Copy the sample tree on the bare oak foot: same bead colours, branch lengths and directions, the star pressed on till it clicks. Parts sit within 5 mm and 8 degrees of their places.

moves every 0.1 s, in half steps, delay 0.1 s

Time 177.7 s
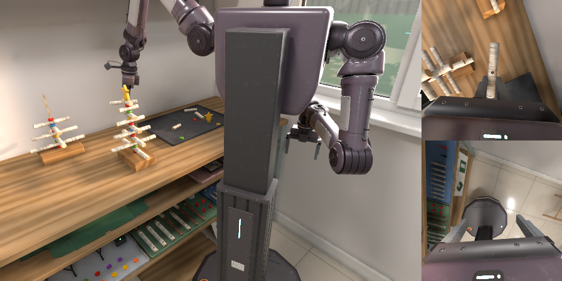C526 R598644501500600500590500457110e598591411 L404594539483598497483500599019e449467504

L411454465501538502500e503494489
L413456465501538502500
L415458464500538500500
L415460464500538500500
L417464465500538500500
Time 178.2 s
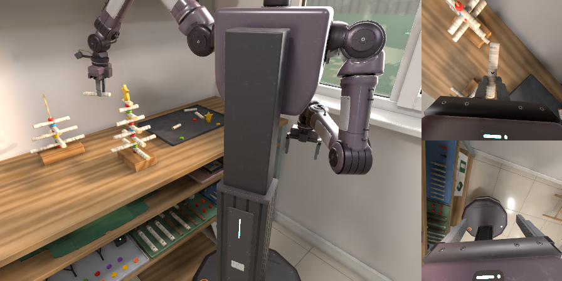C526 R598644501500600500590500457110e598592411 L377581529483599504523500597019e448466500

L419466465501538502500
L421466464501538502500
L423468462500538500500
L424472461500538500500
L429478462501538502500
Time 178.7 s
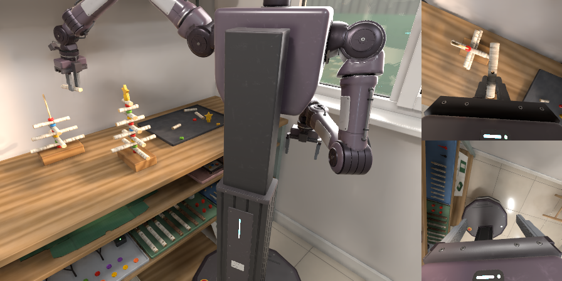C526 R598644501500600500590500457110e598592411 L355573520486599510556500583019e440474496

L433484463501536502500
L442490465500528500500
L453496466500516500500
L467500472501506502500
L482502482
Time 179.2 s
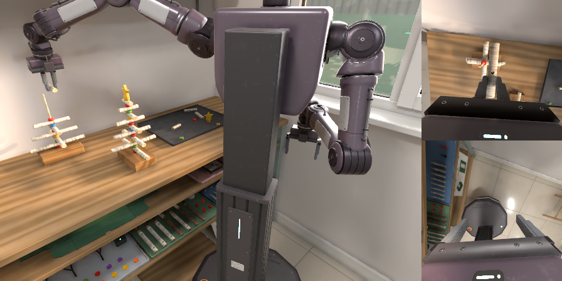C526 R598644501500600500590500457110e598592411 L340571511488598513573500568019e431487490

L493502491
L501500496500500500500
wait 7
L502498499
hold
hold
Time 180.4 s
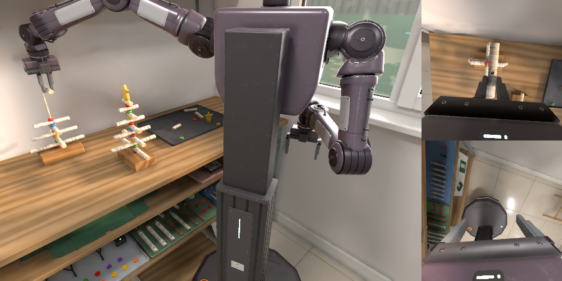C526 R598644501500600500590500457110e598592411 L339571510488598513573500568019e430488490

L491498492
L484498488
L484502488
L487506489
L494510493
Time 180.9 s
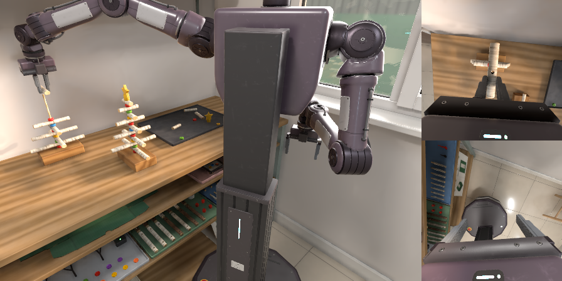C526 R598644501500600500590500457110e598592411 L335572508488598513573500568019e428494488

L501510498
L504504499
hold
hold
L501498498
hold
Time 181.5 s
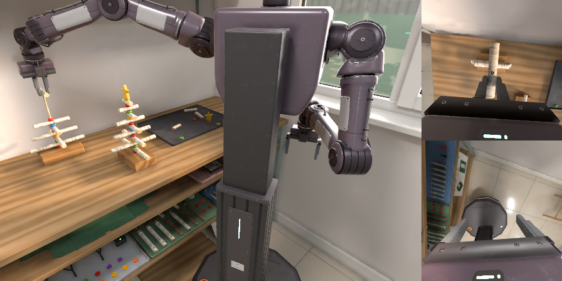C526 R598644501500600500590500457110e598592411 L335574508488598513573500568019e427495488

hold
L504504499
L506514498
L504534499
L502552499
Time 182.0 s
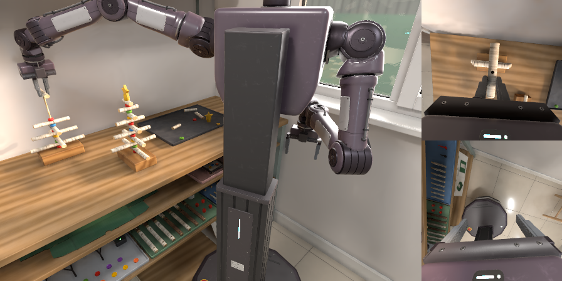C526 R598644501500600500590500457110e598592411 L335577508488598513573500568019e427496489

L502558499
L501556498
L504554499
L504554499
L504546499
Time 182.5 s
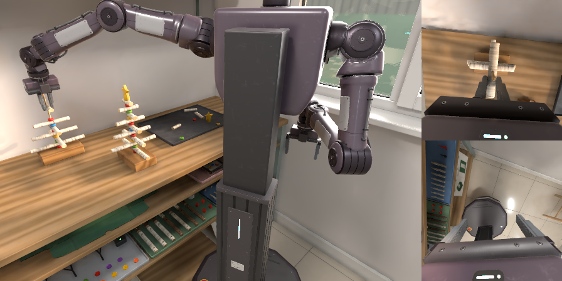C526 R598644501500600500590500457110e598592411 L335593508488598513573500568019e424506489

L502536499
L503522497
L503510497
hold
hold
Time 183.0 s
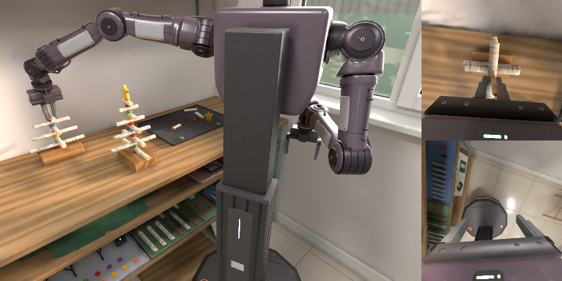C526 R598644501500600500590500457110e598592411 L335600508488598513573500568019e424510489

hold
L504498499500500500513
hold
hold
hold
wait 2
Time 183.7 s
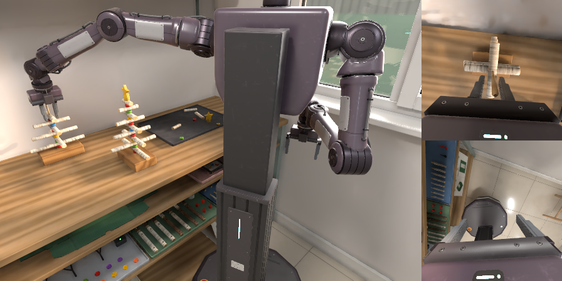C526 R598644501500600500590500457110e598592411 L335600508488598513573500568032e424510489

L510490491
L519480480
L535464476e510438478
L551450483
L570448503
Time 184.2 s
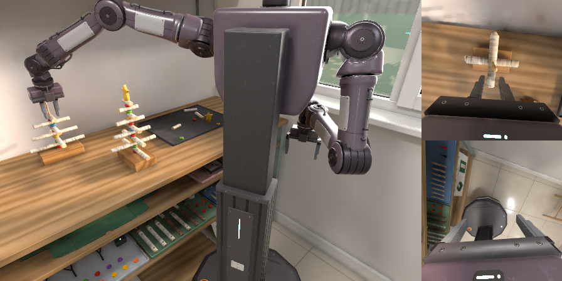C526 R598644501500600500590500457110e598592411 L341594504488598513573500568032e427495485

L584466524
L592486538e537430514
L595498541
L595504541
L595510541
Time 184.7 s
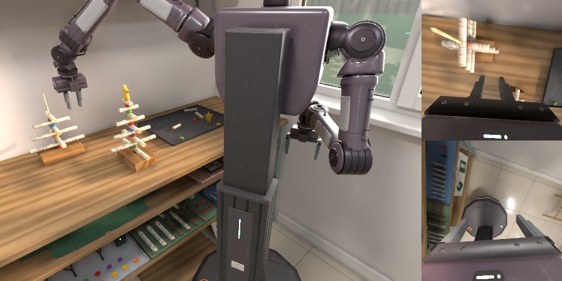C526 R598644501500600500590500457110e598592411 L365590514487598513573501568032e438475487

L590514539502500499500
L585514536502500501500
L573514531502498501500
L557512525502498501500
L538508516502500501500
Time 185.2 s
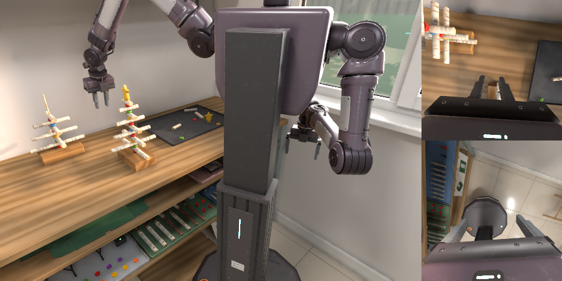C526 R598644501500600500590500457110e598592411 L386594524486598514572501569032e443469488

L523506508
L513502501502500499500
hold
L501498498
hold
hold
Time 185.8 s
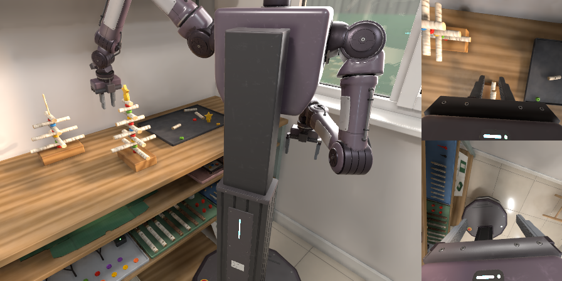C526 R598644501500600500590500457110e598592411 L389595525486598515572500569032e444468488

R501494498 L501494498
R501482498e502482501 L501480498e498484501
R501466498e502464501 L501464498e498466501
R501454498e501456502 L501452498e500456500
R501450498e501460502 L501448498e502456499
R500452500e501460502 L501450498e502458499
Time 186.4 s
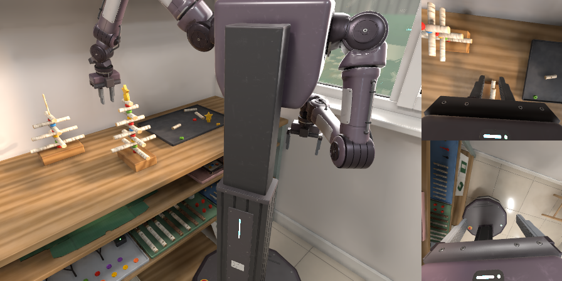C526 R598636501500600500590500457110e598583411 L389586525486598515572500569032e445459487

R500458500e501460502 L501458498e498462501
R501468498e502460501 L501468498e493468504
R501484498e504470499 L499484498e491480505
hold
L501498498
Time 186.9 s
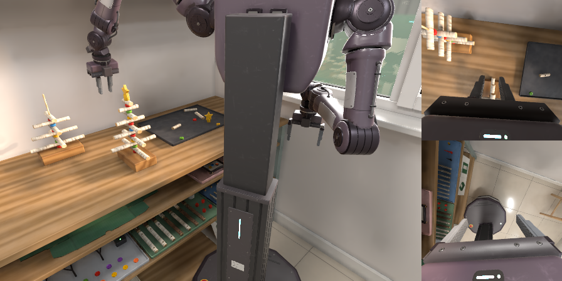C526 R598628501500600500590500457110e598575411 L389578525486598515572500569032e443452488

hold
hold
hold
B502500491
B505499476
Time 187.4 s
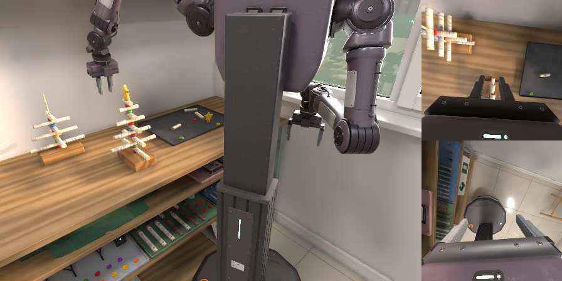C526 R598628501500600500590500457110e598575411 L389578525486598515572500569032e444452488

B508499463
B509499461
B507499470
hold
hold
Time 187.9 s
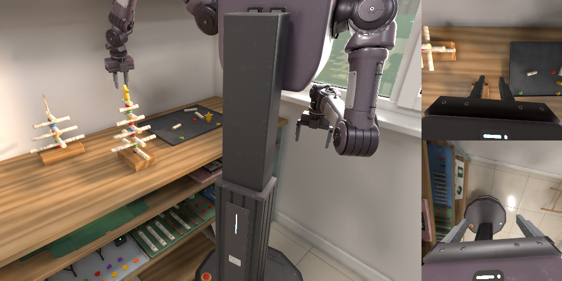C526 R607628498500600499584500447110e596575407 L403578546487598516580500560032e452452502

hold
hold
hold
hold
hold
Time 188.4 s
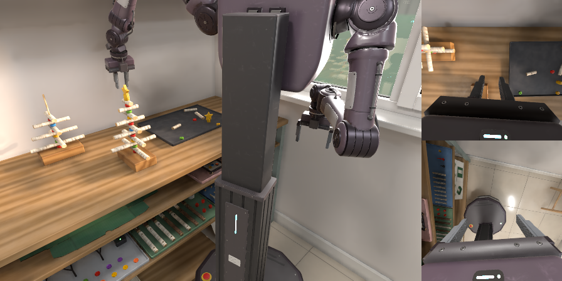C526 R606627497500600500585500447110e596575407 L401578544488598517580500560032e451452501

hold
hold
hold
L520504503502500501500
L545510512
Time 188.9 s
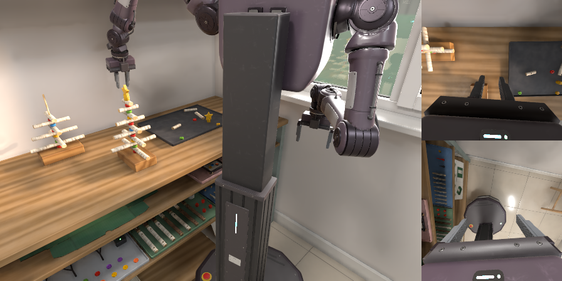C526 R606627497500600500585500447110e596575407 L402578545487598517580500560032e452452501

L569518522503498503500
L585524528505496505500
L594530529507496504500
L594532529505496505500
L594534529505498505500
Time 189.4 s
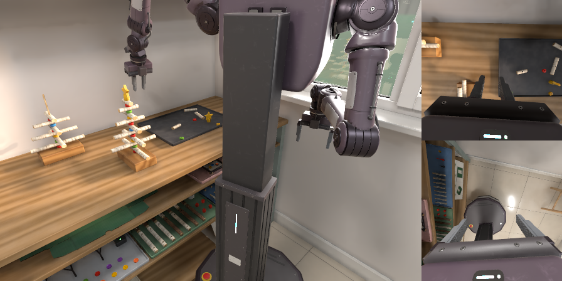C526 R607628497500600500585500447110e596575407 L421584551484597521579500562032e452451503

L594536529508498506500
L594538529508496506500
L592538530505496505500
L592540530505498505500
L590542531507498504500
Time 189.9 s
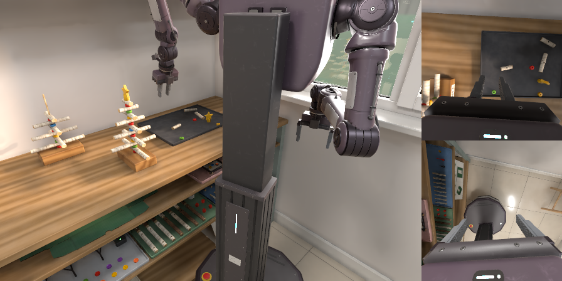C526 R606627497500600500585500447110e596575407 L449595561478594526577500564032e446464516

L590544531507498504500
L588544531505498505500
L590546531505496505500
L588548531506496507500
L586548532506498507500
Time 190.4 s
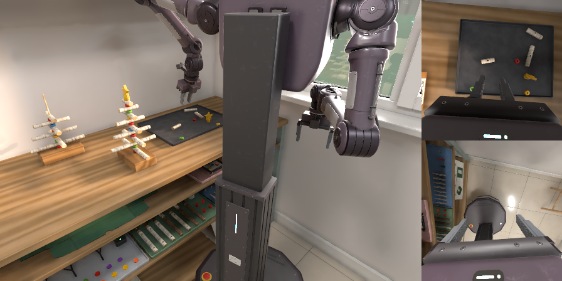C526 R606627497500600500585500447110e596575407 L473608571473591530575500566032e442495531

L586550532505498505500
L585552530505498505500
L585554530505498505500
L582554531e565606525
L575552531e565578523
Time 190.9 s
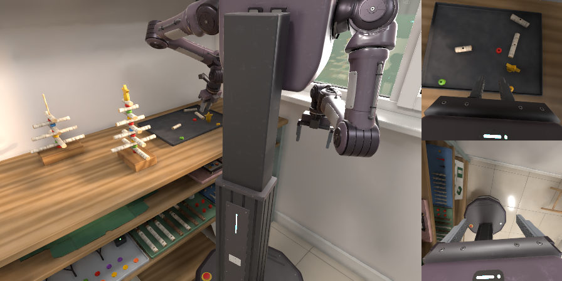C526 R606627497500600500585500447110e596575407 L496623580468589534573500568032e454531539

L559542525
L542532517502500499500
L526520509
L514508504
L506502500
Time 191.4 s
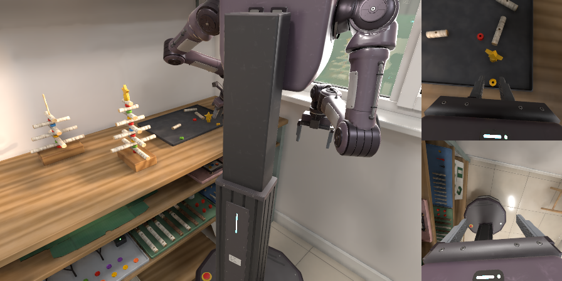C526 R606628497500600500585500447110e596575407 L508633586468588534573500568032e464541542

hold
hold
L501498498
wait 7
L499498498
hold
hold
hold
L499516498
L499534498
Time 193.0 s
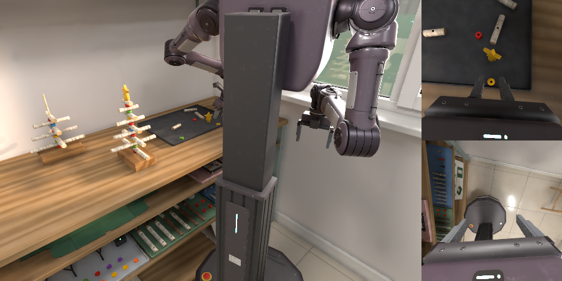C526 R606627497500600500585500447110e596575407 L509633587468588535573500568032e464541541

L499542498
L501538498
L501528496
L501514496
L501504498
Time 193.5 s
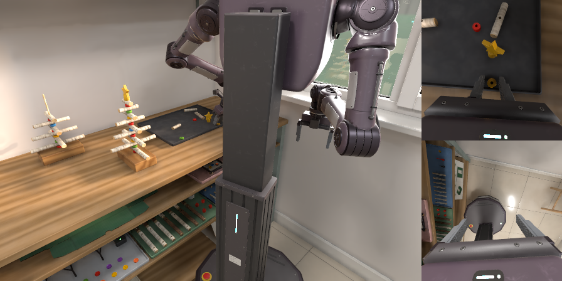C526 R606628497500600500585500447110e596575407 L509643587468588534573500568032e466544541

hold
hold
L499498498501500502468
hold
L501498498500500500500
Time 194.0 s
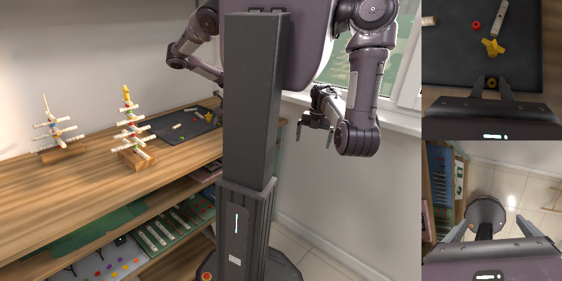C526 R606628497500600500585500447110e596575407 L509644587468588535573500568032e466544541

hold
hold
hold
L499494498
L496476499
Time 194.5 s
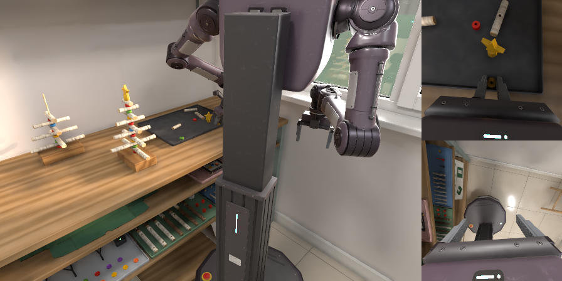C526 R606628497500600500585500447110e596575407 L509643587468588534573500568021e466544541

L485456498
L460442484
L434438471
L417438465500498500500
L411442465500496500500
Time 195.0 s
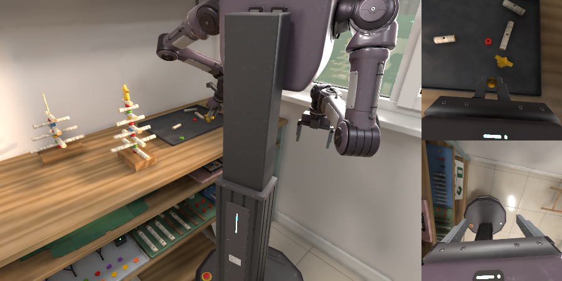C526 R606627497500600500585500447110e596575407 L495629582468588535573500568021e453530538

L409446466500492500500
L407448466500488500500
L405450465498486501500
L405452465498486501500
L404452463500486500500
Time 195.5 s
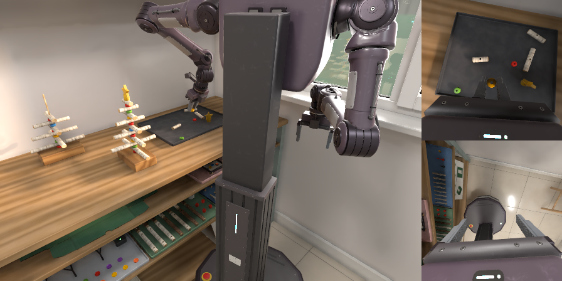C526 R606628497500600500585500447110e596575407 L470615573464588531565500576021e442501532

L402454463500484500500
L402454463500484500500
L402456463500486500500
L402456463500486500500e514420463
L402458463500484500500
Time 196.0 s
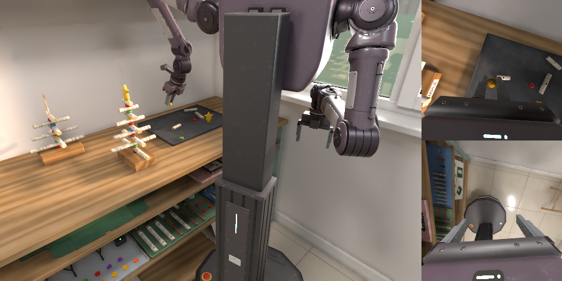C526 R606628497500600500585500447110e596575407 L442603564460588525554500584021e445473523

L402458463500484500500
L400460462501486502500
L402460462501486502500
L402460462500486500500
L401462460500484500500
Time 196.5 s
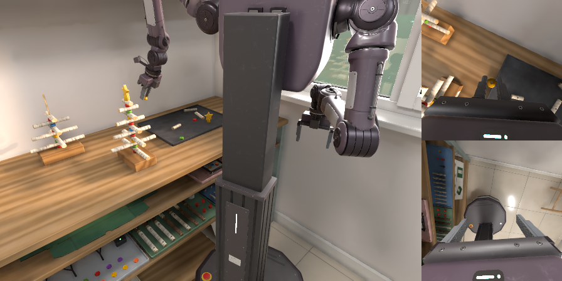C526 R606627497500600500585500447110e596575407 L415593554457588519541500591021e449459515

L401462460500484500500
L401462460500484500500
L401464460500484500500
L402466457500486500500
L402464457501486502500
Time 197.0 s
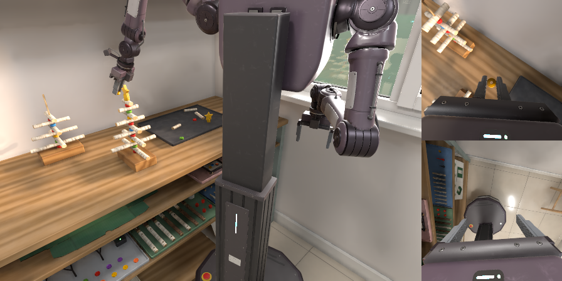C526 R606627497500600500585500447110e596575407 L388583543455588513528500596021e450456511

L402464455501484502500
L401468453500484500500
L403470453500484500500
L405470450500484500500
L404472448501486502500
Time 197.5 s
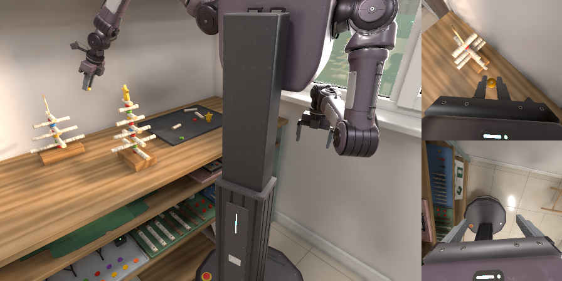C526 R606627497500600500585500447110e596575407 L360575531454588506513500599021e446461509

L407474445501488502500
L411478442500492500500
L418482440
L438492445
L460498453501500502500
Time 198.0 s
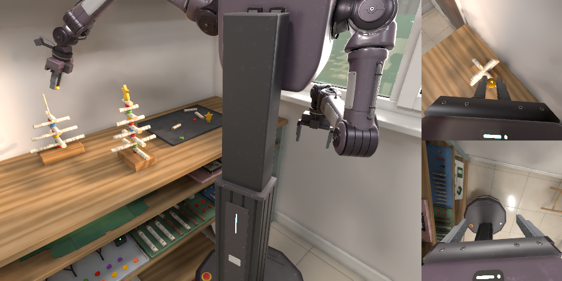C526 R606627497500600500585500447110e596575407 L339570517454589503507500600021e440469505

L480498468
L493498481
L500498492
hold
hold
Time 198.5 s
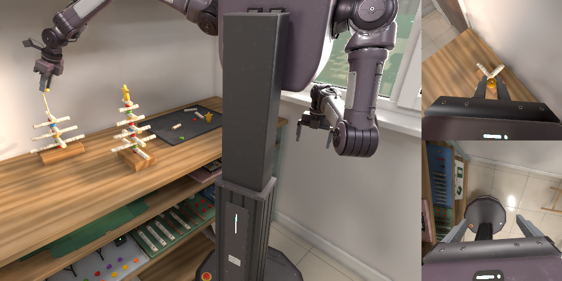C526 R606627497500600500585500447110e596575407 L334570511453588503507500600021e437474502

hold
hold
hold
L504498499
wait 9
L491498498
L479498498
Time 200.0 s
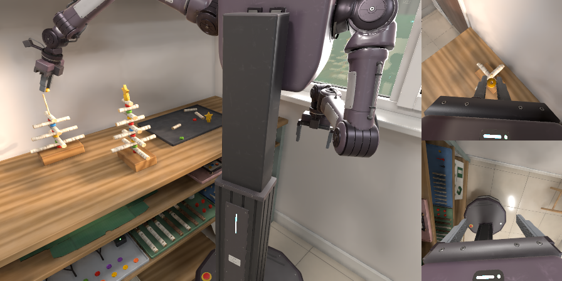C526 R606627497500600500585500447110e596575407 L333570511453588503507500600021e437475502

L479502500
L485506500
L494508500e491520490
L499508498e492514488
L501510498e493514491
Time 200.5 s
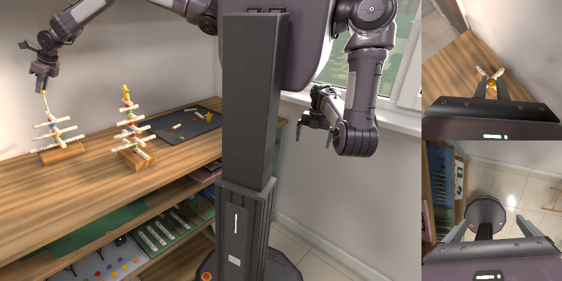C526 R606627497500600500585500447110e596575407 L329573512453588503507500600021e434480500

L503518497e494518493
L504538499e489532491
L502554499e486544487
L502568499e485558484
L502572499e486568481
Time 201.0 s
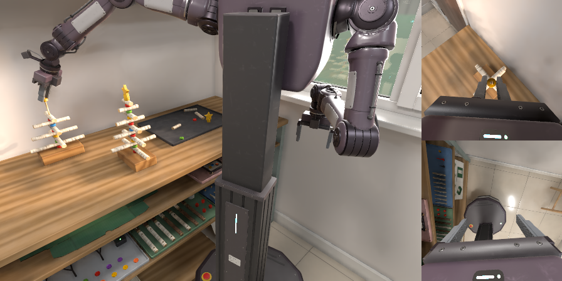C526 R606627497500600500585500447110e596575407 L329585511453588503507500600021e431489496

L502560499e490564486
L503540497e495548489
L503520497e497532490
L503510497
L504502499
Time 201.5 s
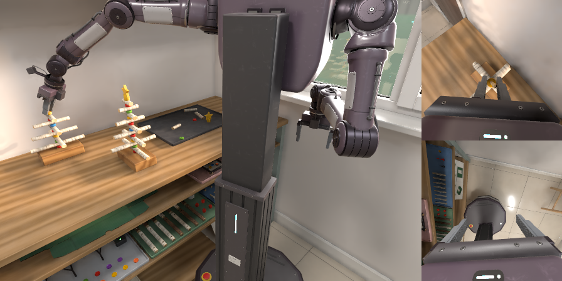C526 R606627497500600500585500447110e596575407 L329595511453588503507500600021e430500493

hold
hold
hold
L504498499500500500510
hold
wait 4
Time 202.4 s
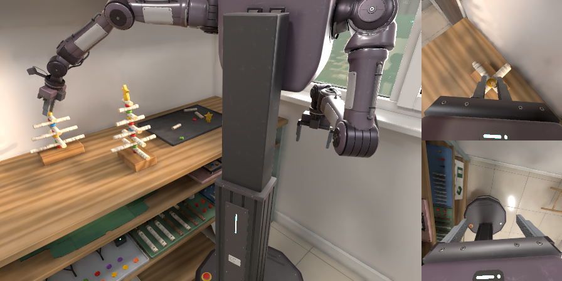C526 R606627497500600500585500447110e596575407 L330596511453588503507500600030e430500493

L506496498
L520486496
L541472497e507448465
L566462504500504500500e512430453
L584458518502510499500e519418463
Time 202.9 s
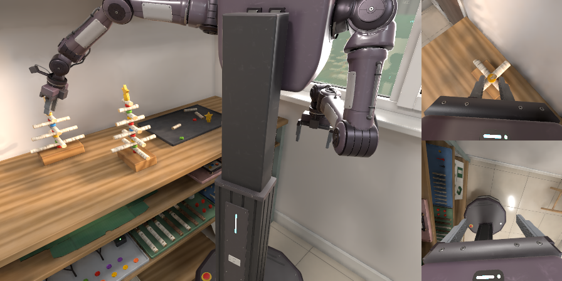C526 R606627497500600500585500447110e596575407 L334593511453588503507500600031e430493489

L593470536500516500500
L597484549500520500500
L597496556500522500500
L593500557502520499500
L594504559502518499500e513470509
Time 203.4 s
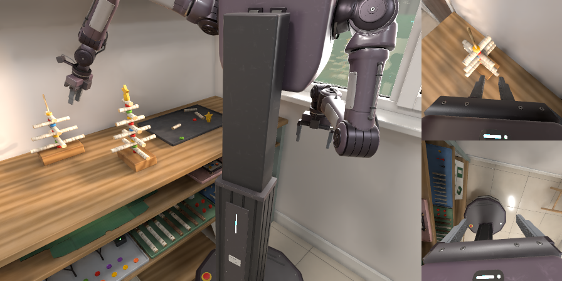C526 R606627497500600500585500447110e596575407 L361587523454588511524500597031e437473481

L595504556500518500500e510474514
L595506556500518500500e507484510
L593506557500518500500e503492512
L592508559500518500500e499500517
L592510559500518500500
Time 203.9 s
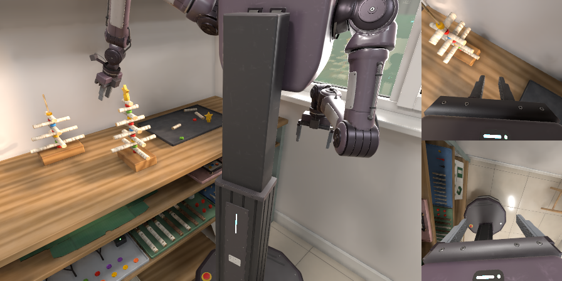C526 R606627497500600500585500447110e596575407 L386588540456588519540500592031e439468485

L592512559502516499500
L592512559502516499500
L592512559500516500500
L592514559500516500500e490522536
L590516560501518502500e486534539
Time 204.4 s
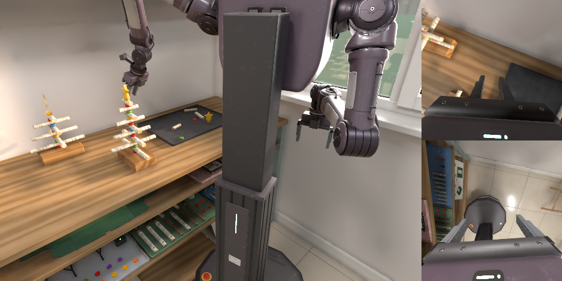C526 R606627497500600500585500447110e596575407 L411592557459588526554500584031e437471493

L590516560502516501500
L590516560502516499500
L590518560500516500500
L589518558500516500500
L589520558500516500500
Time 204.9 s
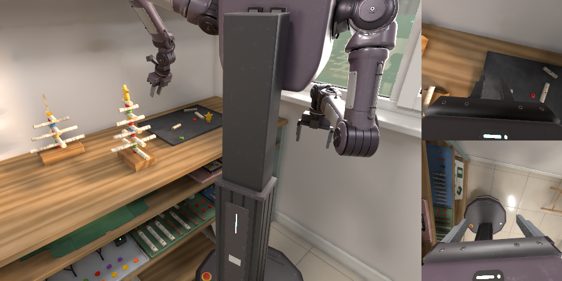C526 R606627497500600500585500447110e596575407 L436597574463587533566500575031e435482508

L587522558500516500500
L587522558502518499500
L588524560502518501500
L587526558501516502500
L587530556500516500500
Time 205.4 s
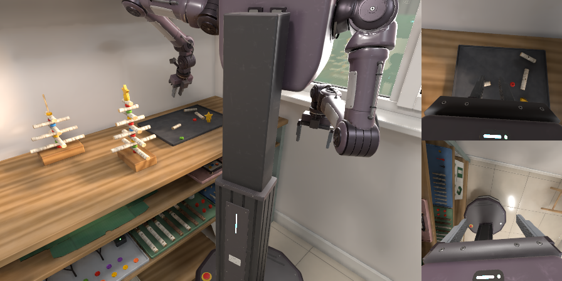C526 R606627497500600500585500447110e596575407 L458603589468587538577500564031e437494522

L587532556502518499500
L582534556502518499500
L577536551500516500500
L561532539501512502500
L543526525502510501500
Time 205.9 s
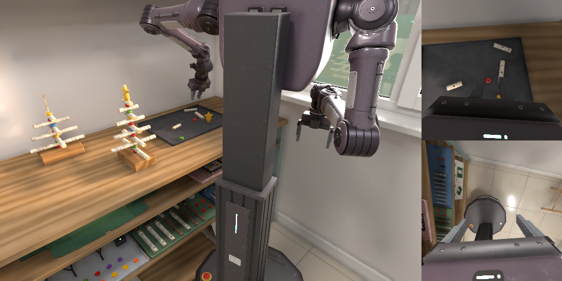C526 R606628497500600500585500447110e596575407 L482614606475587542586500550031e449513540

L525516514
L512508505
L504502501
hold
L501498498
